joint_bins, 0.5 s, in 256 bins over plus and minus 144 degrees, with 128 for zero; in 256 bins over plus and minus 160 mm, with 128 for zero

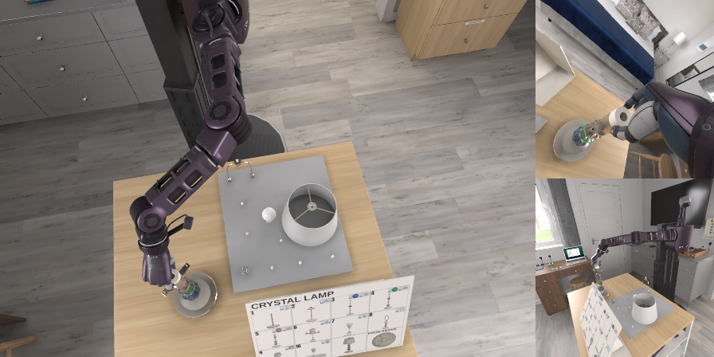R joints 109 67 88 63 -71 -58 -61, 46 -772 300, 0 0 -100, 16 -99 0, 17, tips 14 19 104, 13 59 105, 6 37 53, -9 35 47, -18 35 43. Torso joints 724. Base. Camera 324 -924 1248, -8 42 -91, 99 12 -3

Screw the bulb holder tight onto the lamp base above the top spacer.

127 129 131 128 128 130 127 6 128 128 128 128 128 128 128 128 128 128 128 128 128 128 128 128 128 128 128
